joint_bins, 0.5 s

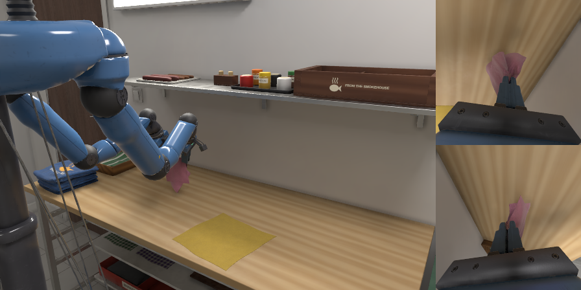R joints -15 34 77 15 -87 -82, 676 0 181, 31 35 -89, -93 -9 -36, 8. L joints -10 29 86 5 -92 -76, 666 92 178, 37 -15 -92, 93 8 36, 3. Torso joints 736. Base. Camera -516 -936 724, 80 51 -30, 53 -85 -2

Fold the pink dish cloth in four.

116 136 107 95 173 175 10 142 154 77 148 168 65 0 128 128 128 128
